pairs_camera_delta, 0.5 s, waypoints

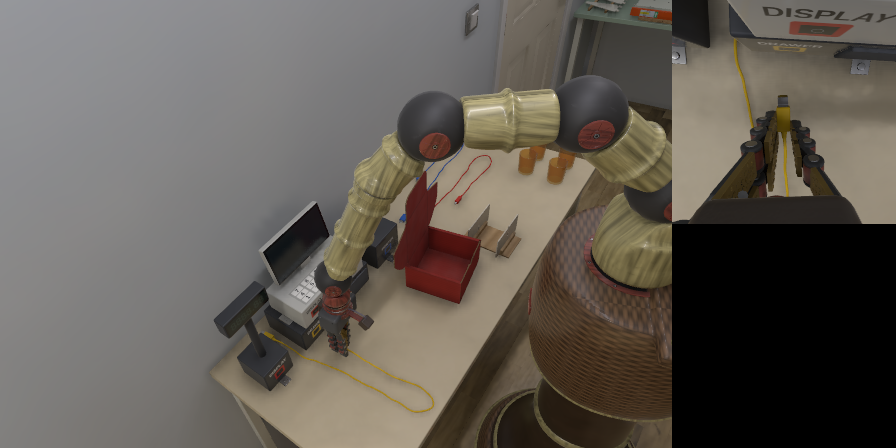R 16 306 1246, 8 69 72, 53 -64 56, 14. Base. Camera 1954, -13 -71 -69

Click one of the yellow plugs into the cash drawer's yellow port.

position x=-17 y=-8 z=+11 rotation rx=+0.7 ry=+4.3 rz=+3.7 grip=-14 | base forward=+0 left=+0 turn_left=+0.0
